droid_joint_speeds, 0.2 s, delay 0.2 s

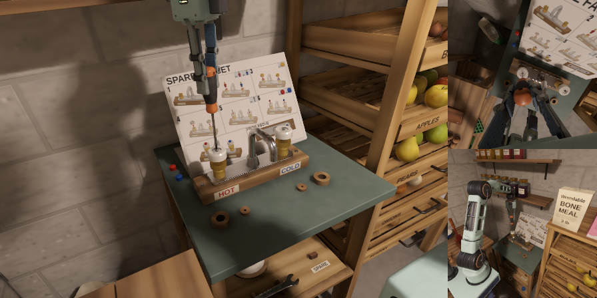R joints -22 27 -6 82 3 71 -21, 538 168 302, 0 1 -100, 60 -80 0, 31. Torso joints 403. Base. Camera 24 357 474, 78 -32 -54, -43 -90 -8

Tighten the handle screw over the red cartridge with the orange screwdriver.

[-0.32, 0.03, -0.52, 0.03, 0.29, 0.01, 1.95, 1.00, -0.001, 0.000, 0.000, 0.00]
